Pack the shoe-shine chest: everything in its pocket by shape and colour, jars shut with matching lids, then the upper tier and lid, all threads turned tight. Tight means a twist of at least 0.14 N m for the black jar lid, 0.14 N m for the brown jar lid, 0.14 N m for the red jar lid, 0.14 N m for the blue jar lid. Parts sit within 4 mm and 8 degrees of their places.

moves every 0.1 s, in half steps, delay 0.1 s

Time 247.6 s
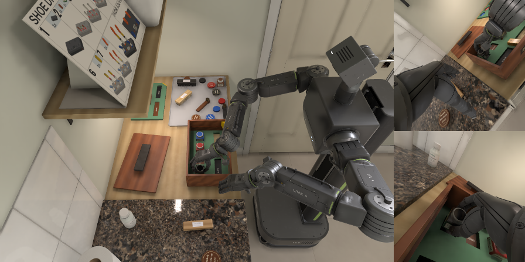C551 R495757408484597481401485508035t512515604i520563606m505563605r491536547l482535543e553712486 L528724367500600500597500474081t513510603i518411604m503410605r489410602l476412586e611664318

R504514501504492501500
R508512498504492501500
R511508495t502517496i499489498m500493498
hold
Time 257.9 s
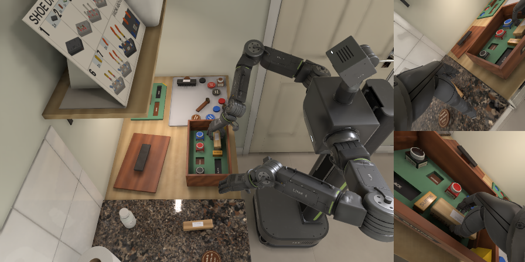C551 R516757453511599497401511501029t513519604i520560605m505561605r491536547l481535543e560684521 L528724367500600500597500474081t513510603i518411604m503410605r489410602l476412586e611664318

R501498504
hold
hold
R503506503496500501500
R501512504494502502500
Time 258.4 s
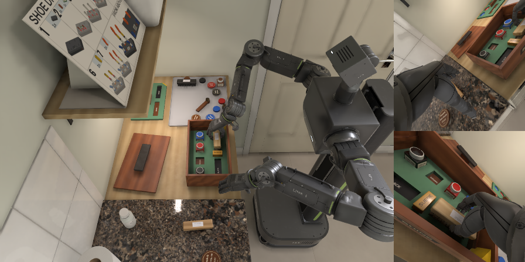C551 R516757453511599497401511501029t513519604i520560605m505561605r491536547l481535543e560684522 L528724367500600500597500474081t513510603i518411604m503410605r489410602l476412586e611664318

R498512507
R494508510
hold
R500502506501500502500
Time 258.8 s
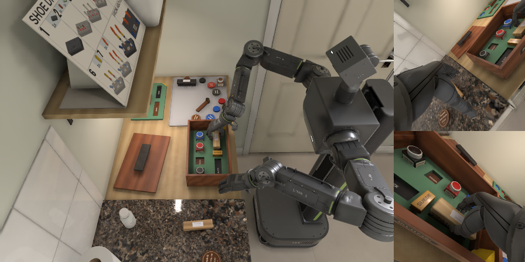C551 R516759454510599495401510502029t513519604i520560605m505561605r491536547l481535543e560686523 L528724367500600500597500474081t513510603i518411604m503410605r489410602l476412586e611664318

R503504503503500510500
R507508502504500515500
R508516500505500517500
R510520499504500515500
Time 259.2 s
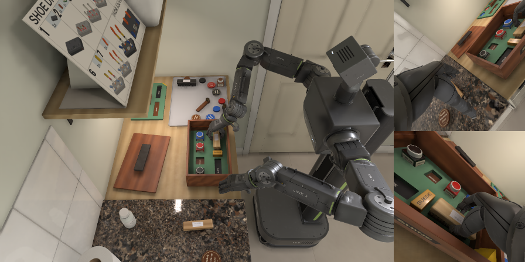C551 R516759454505600496400505502029t513519604i520560605m505560605r491536547l481535543e560686523 L529724367500600500597500474081t513510603i518411604m503410605r489410602l476412586e611664318

hold
hold
R504502501
hold
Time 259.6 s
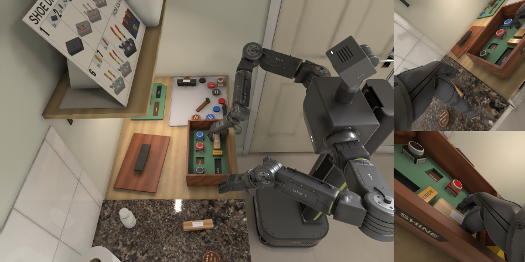C551 R516762454500600498400500502029t513519604i520560605m505560605r491536547l481535543e560688522 L528724367500600500597500474081t513510603i518411604m503410605r489410602l476412586e611664318

Rm499492498
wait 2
Rt502515496i499492498m500494498
R502498501t501505499i500497499m500498499
Rt500499500i500501500m500501500
R502492501t500499500i500501500m500501500
R502470501t500498500i500502500m500502500
R502442501t500498500i500502500m500502500e510462506
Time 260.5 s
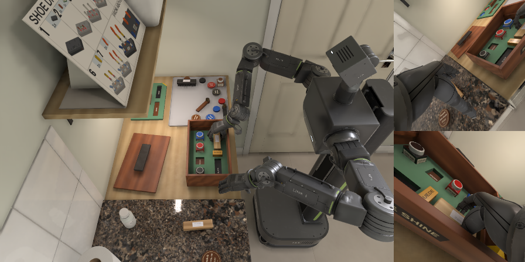C551 R517762454500600498400500502032t513517604i520562605m505562605r491536547l481535543e560688522 L528724367500600500597500474081t513510603i518411604m503410605r489410602l476412586e611664318

R502404501t500494500i500505500m500505500r500499501l500500501e517442508
R503380503t500497500i500503500m500503500e522434513
R506390515501500502500t500493500i500507500m500507500r500500504l501498504e526442522
R513418534m500504500r500499504l501499503
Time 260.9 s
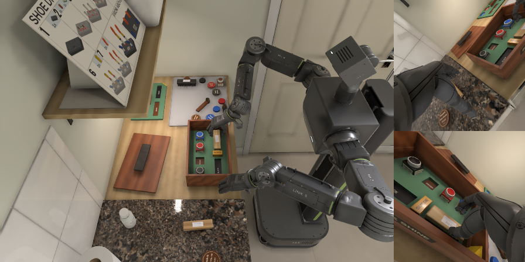C551 R517749454499600498400499502040t513513604i520566605m505566605r491535547l481535543e562680524 L528724367500600500597500474081t513510603i518411604m503410605r489410602l476412586e611664318

R522454571505500503500r500499507l501499505
R534478607505498503500m500501500
R544494637507498504500l500499503e588508616
R549498657507498504500l500500501e608520623
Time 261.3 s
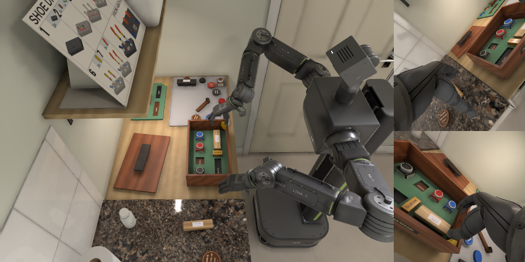C551 R519738463498600499400498501049t513508604i520571605m505570605r491534554l482533548e569676533 L528724367500600500597500474081t513510603i518411604m503410605r489410602l476412586e611664318

R552500662510498506500l500500501e627532624
R551500664509498504500e642548616
R543502667509498504500e650562600
R533502667509498504500e651570581
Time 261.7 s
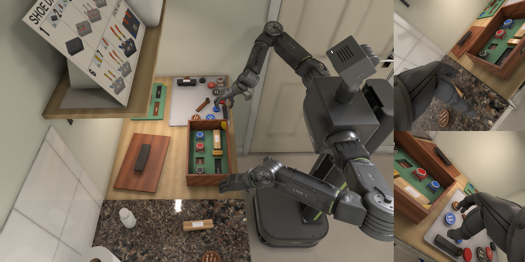C551 R527738489494600504400494500050t513508604i520571605m505570605r491534555l482533550e589680554 L528724368500600500597500474081t513510603i518411604m503410605r489410602l476412586e611664318

R519502669510498506500
R507500670510498506500
R495500673512498505500
R489500672512498505500
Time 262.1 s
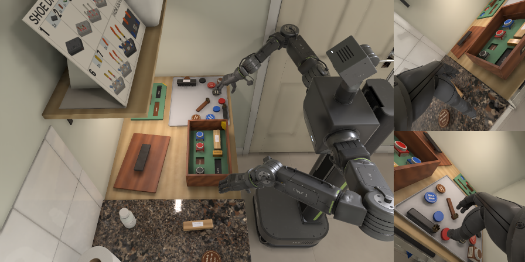C551 R531738517491599508400492498050t513508604i520571605m505570605r491534555l482533550e614693566 L529724368500600500597500474081t513510603i518411604m503410605r489410602l476412586e611664318

R486500671512498505500
R485500667510498506500
R488502652510500506500
R488508629507500504500
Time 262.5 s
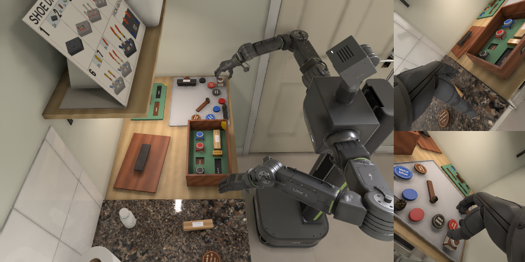C551 R529738546489599513401489496050t513508604i520571605m505570605r491534555l482533550e628701567 L528724368500600500597500474081t513510603i518411604m503410605r489410602l476412586e611664318

R493534586
R496562549
R499578519502500501500
R502574506
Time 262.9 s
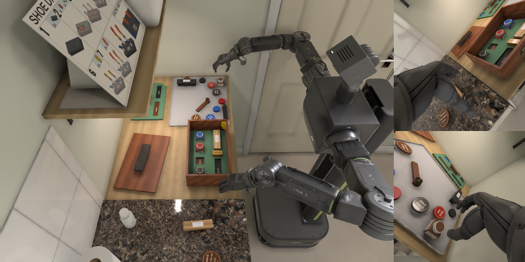C551 R527743563487598516401488495050t513508604i520571605m505570605r491534555l482533550e630702567 L528724368500600500597500474081t513510603i518411604m503410605r489410602l476412586e611664318

R502550499
hold
R501506498
hold
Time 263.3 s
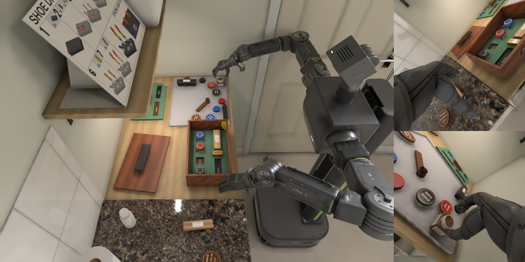C551 R527753564487598516401487495050t513508604i520571605m505570605r491534555l482533550e630702567 L528724368500600500597500474081t513510603i518411604m503410605r489410602l476412586e611664318

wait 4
R501498498
hold
hold
hold
R504518499502502499500
R502538499
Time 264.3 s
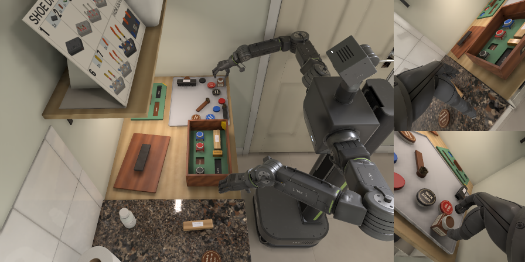C551 R527753564487598516401487495050t513508604i520571605m505570605r491534555l482533550e629702567 L528724368500600500597500474081t513510603i518411604m503410605r489410602l476412586e611664318

R502554499
R502554499t500503500i500497500m500497500
R504538499t500506500i500495500m500495500
R503520497500500500500i500495500
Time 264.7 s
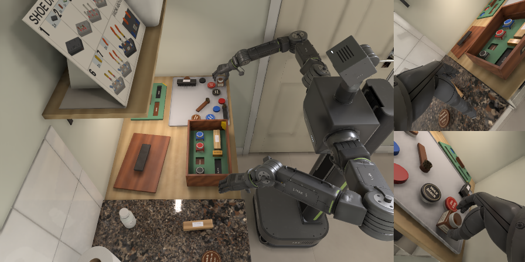C551 R527760564487598517401488496049t513508604i520570605m505570605r491534555l482533550e628702567 L528724368500600500597500474081t513510603i518411604m503410605r489410602l476412586e611664318

R501508498t500505500i500495500m500495500
R502502499t500504500i500495500m500495500
Rt500504500i500495500
R502494499t500506499i499497499m500498499
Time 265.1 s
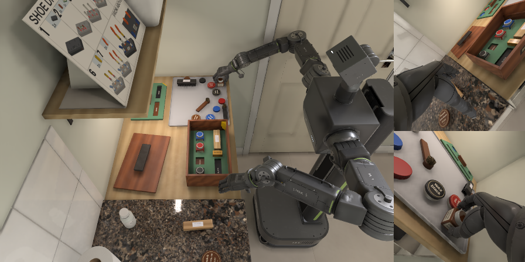C551 R527763564487598517401488496038t513513604i520564605m505564605r491534555l482533550e627702567 L528724368500600500597500474081t513510603i518411604m503410605r489410602l476412586e611664318

R500474492500498500500t501515497i499495499m500495498r500500498l501500498
R496452478500494500500t502522495i499492498m500492497
R488436439499482498500i499491499m500491498r500500497
R482434397501468498500t501521495i499489498m500489497l501500498
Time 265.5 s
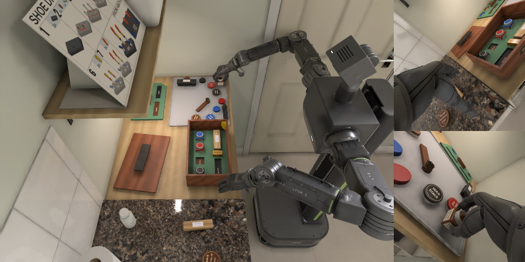C551 R526759562487598517401488494035t513516604i520564605m505564605r491534553l482533548e627702567 L528724368500600500597500474081t513510603i518411604m503410605r489410602l476412586e611664318

R473442364501456498500r500500498
R469450349501452498500r500500498l500500498
R467458341499450498500r500500498l500500498
R469460339499450498500
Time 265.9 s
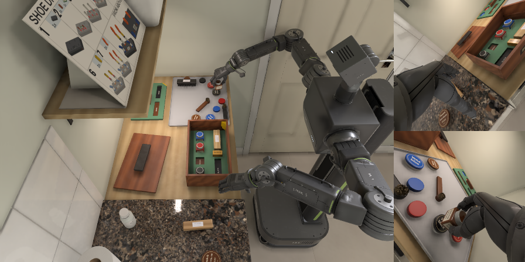C551 R521749540485598515405490471035t512516604i520563605m505563605r491534551l482533546e621699567 L528724368500600500597500474081t513510603i518411604m503410605r489410602l476412586e611664318

R469460339499448498500t502521495r500500498l500501498e405460475
R469460339502448499500e398452466
R469460339502448499500
R469460339502448499500r500501498l500501499
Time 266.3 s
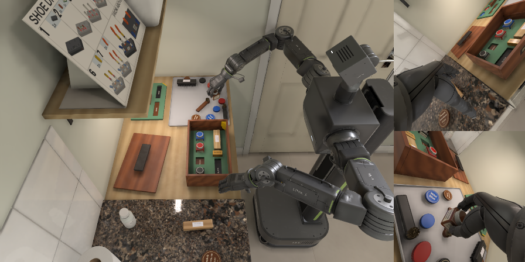C551 R515743514482598511417491444035t513516604i520563605m505563605r492534549l482534544e606693564 L528724368500600499597500474081t513510603i518411604m503410605r489410602l476412586e611664318

R469460339502450501500
R469462339501450502500
R468470337501448502500e392468417
R466482335501448504500
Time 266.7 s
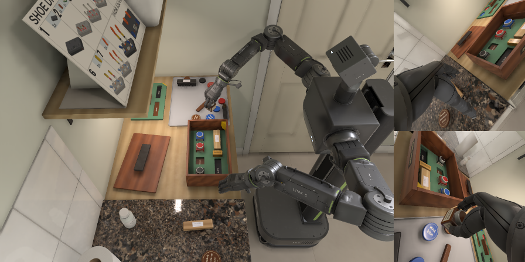C551 R510737487480598507437493423035t513516604i520563605m505563605r492535548l482535543e588686554 L528724368500600500597500474081t513510603i518411604m503410605r489410602l476412586e611664318

R466500335503448503500r500501499
R466518337503450503500
R469532339503450505500
R469542341503450505500e414544374
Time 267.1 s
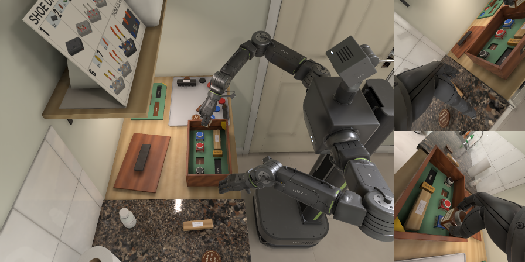C551 R503737460478597503463494407035t513516604i520563605m505563605r492535547l482535543e571684538 L528724367500600500597500474081t513510603i518411604m503410605r489410602l476412586e611664318

R470548343504450507500e424552365
R470552351503452505500e437558359
R476556376502462506500
R483560409502472506500
